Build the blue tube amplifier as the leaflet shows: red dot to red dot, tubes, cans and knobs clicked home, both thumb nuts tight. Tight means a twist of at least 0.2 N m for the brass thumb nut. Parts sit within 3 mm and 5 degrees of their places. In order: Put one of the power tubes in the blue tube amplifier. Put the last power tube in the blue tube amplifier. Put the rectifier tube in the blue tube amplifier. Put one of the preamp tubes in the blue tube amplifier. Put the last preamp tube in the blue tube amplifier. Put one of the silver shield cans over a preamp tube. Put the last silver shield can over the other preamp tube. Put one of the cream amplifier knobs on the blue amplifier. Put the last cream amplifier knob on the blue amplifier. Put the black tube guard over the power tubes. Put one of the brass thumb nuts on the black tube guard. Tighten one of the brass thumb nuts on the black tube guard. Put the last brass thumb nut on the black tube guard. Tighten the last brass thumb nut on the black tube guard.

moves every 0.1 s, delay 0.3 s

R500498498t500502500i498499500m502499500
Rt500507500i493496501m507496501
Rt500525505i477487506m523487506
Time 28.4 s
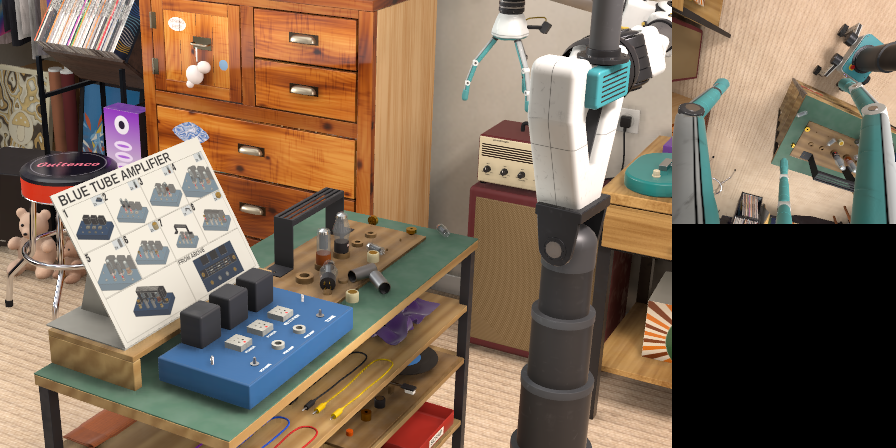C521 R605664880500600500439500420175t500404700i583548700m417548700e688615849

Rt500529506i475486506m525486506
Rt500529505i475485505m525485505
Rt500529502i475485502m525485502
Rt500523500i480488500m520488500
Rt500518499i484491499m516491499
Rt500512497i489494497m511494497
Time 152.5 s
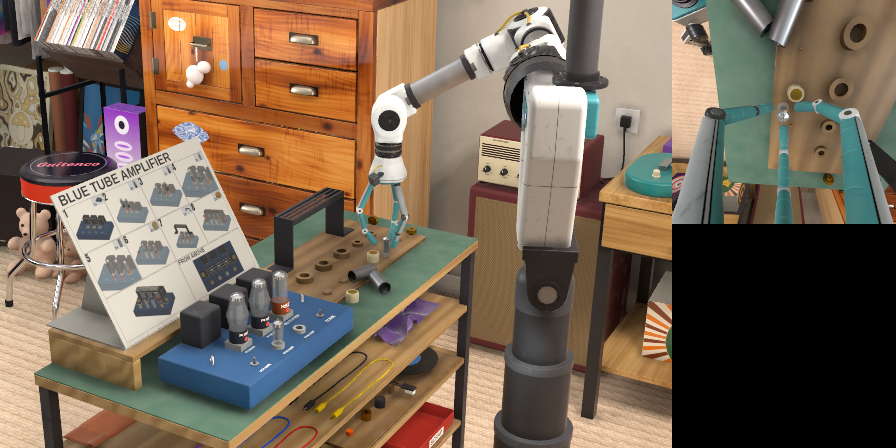C521 R532732822500600500442500582032t500478700i520511700m481511700e610614824

Rt500505500i496497500m505497500
Rt500505500i496497500m506497499
Rt500501500i496497500m501499499
Rt500505498i495497498m507496497
Rt500513495i485492494m516490493
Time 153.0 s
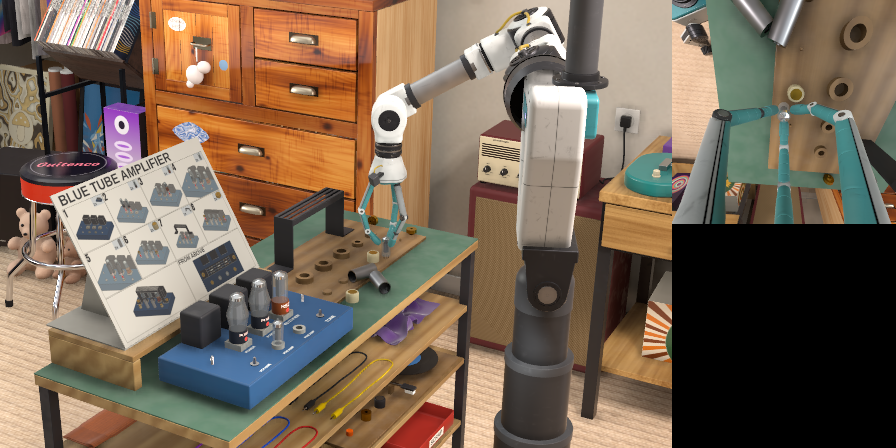C521 R532732822500600500442500582019t500484700i514508700m487507700e610614824

Rt500516494i482490492m520488492
Ri482490492
Ri482489492
hold
hold
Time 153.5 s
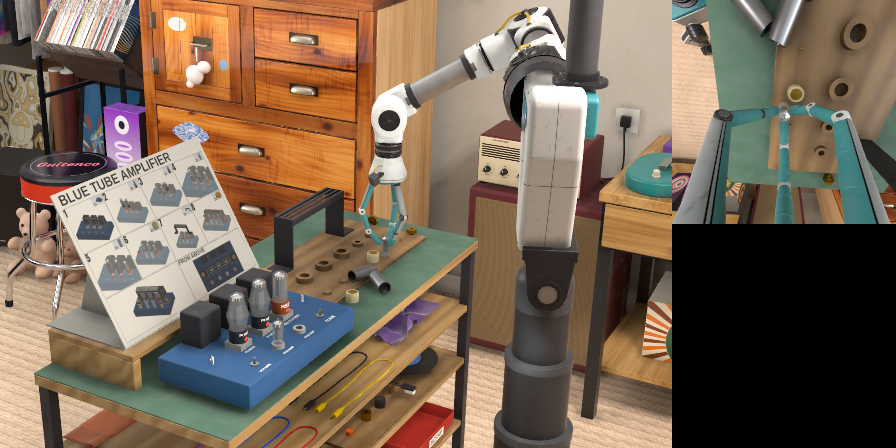C521 R532732822500600500442500582015t500486699i513508699m489507700e610614824

R501487499
R500475496500499501500
R495465484500497501500
R489463468500496501500
R482470449501495500500
R476480436501494500500
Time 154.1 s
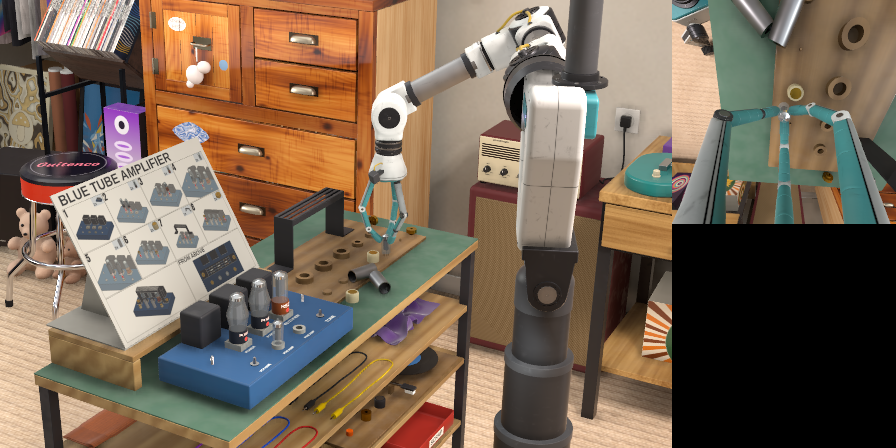C521 R532728822500600500442500581015t500486699i512507699m489507700e612612824

R472487428501494500500
R471490424500494501500
R471491423500494501500m518487492e453523503
R472492423500494501500e448522500
R471492423500494500500
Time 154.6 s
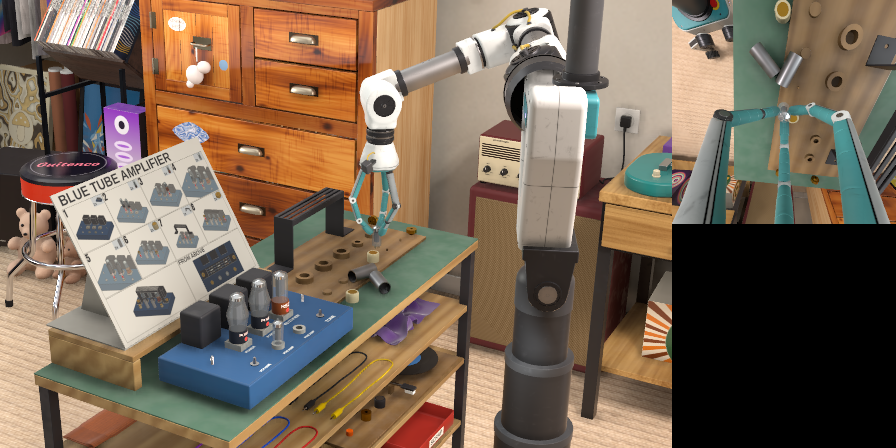C521 R525719804499600501437499577015t500486699i512507699m489507700e606615825

R471492423500495500500
R471492423500495501500
R471492423500495501500
R472492423500494501500
R471492422500494501500
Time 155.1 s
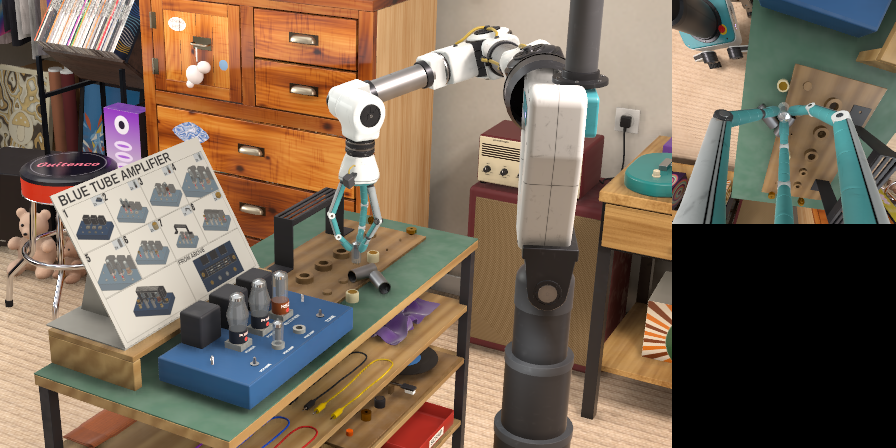C521 R513716774498600501431498572015t500486699i512507699m489507700e584625824

R471492423500494501500e428517465
R471492423500494501500
R471491423500494501500
R472492423500494501500
R473492426500495502500
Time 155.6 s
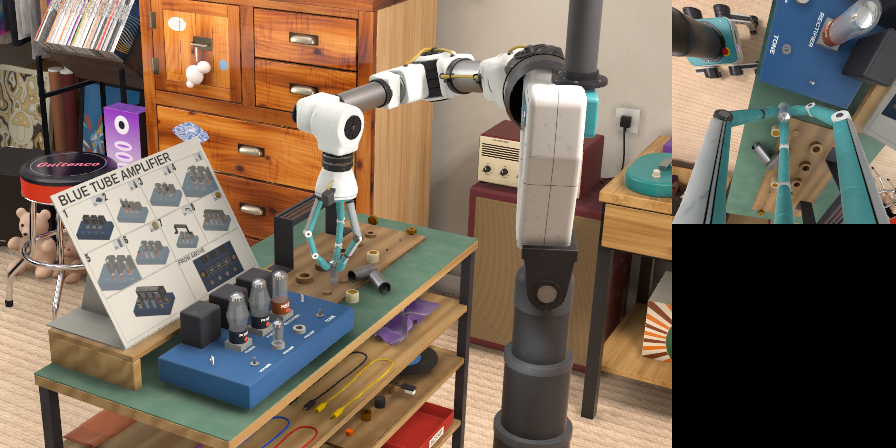C521 R500713741497600501425497566015t500486699i512507699m489507700e548636811

R476494432500495502500
R483501450
R489509469500497501500
R495510486
hold
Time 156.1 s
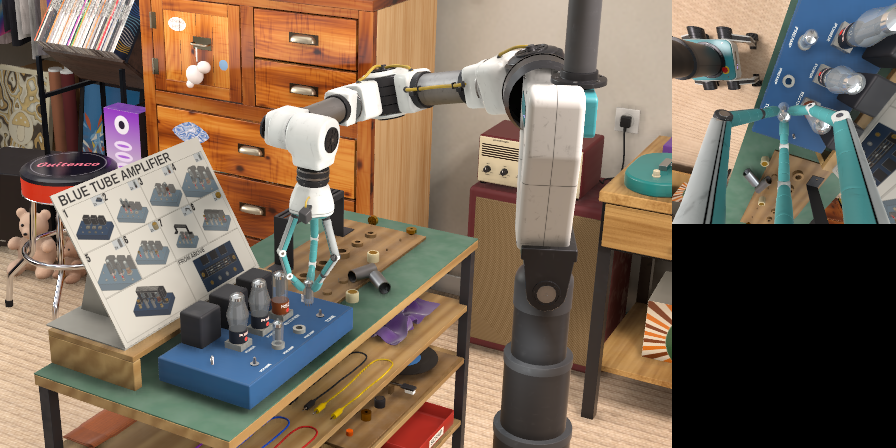C521 R489711712496600501420496560015t500486699i512507699m489507700e525640791

R501502498
hold
hold
hold
R500501499501501499500
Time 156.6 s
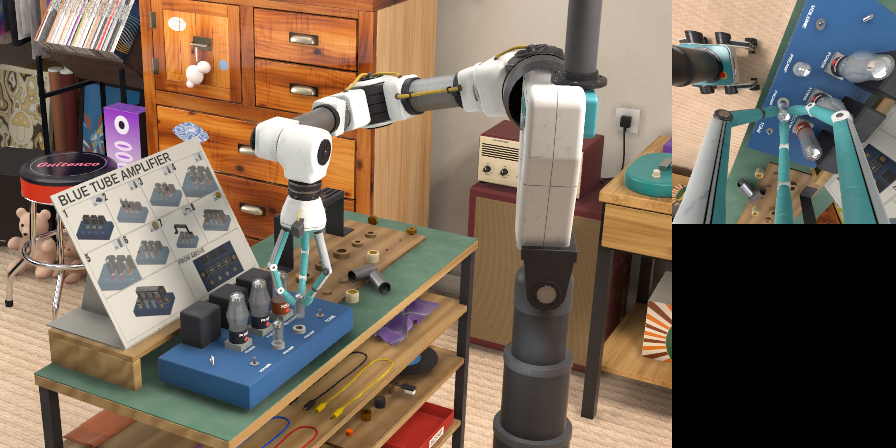C521 R487714707495600501419496558015t500486699i512507699m489507700e523642788

R499503499
R500507499
R500510499
R501512499
R501511499
R501507499
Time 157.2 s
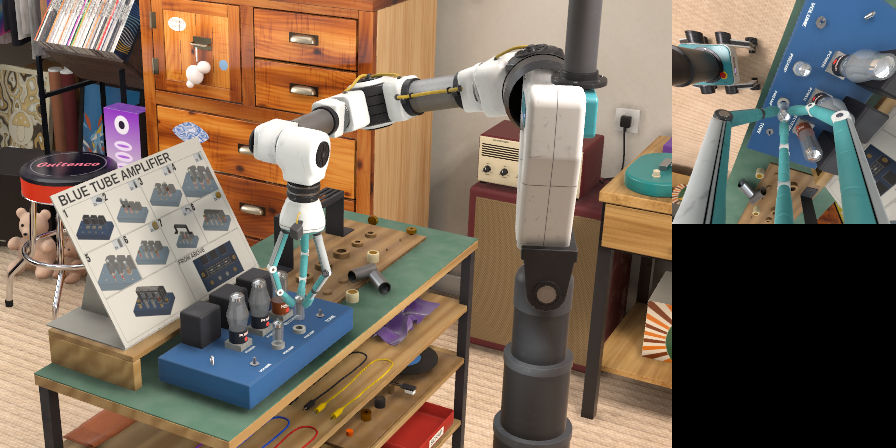C521 R486715707496600501419496559015t500486699i512507699m489507700e523642787

hold
hold
hold
R501500499t500517494i478486490m522485490
R501501499t500526489i467480482m534479482
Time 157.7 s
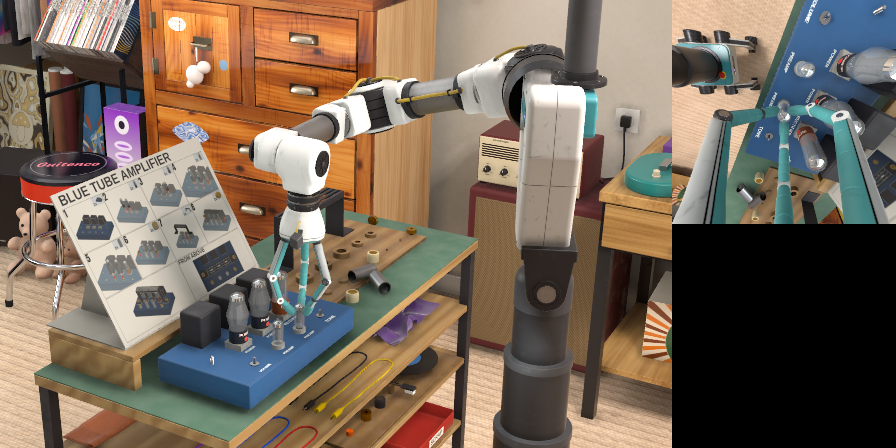C521 R486719707496600501419496559015t500486699i512507699m489507700e524644787

R501504499t500529487i464478479m537477479
R501506499i464478479
R501507499
R501509499t500532486i460475476m542473475
R501511499t500536483i455472471m546471470
R501513499t500540481i451470467m550469466
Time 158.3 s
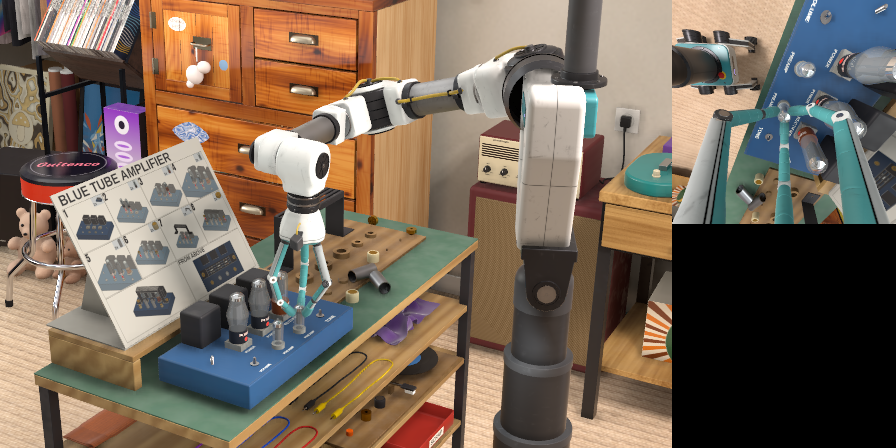C521 R486720707496600501419496559014t500487698i512507698m489507699e524644787

R501514500t500540480i452471468m551470466
R501513500
hold
hold
R501507500
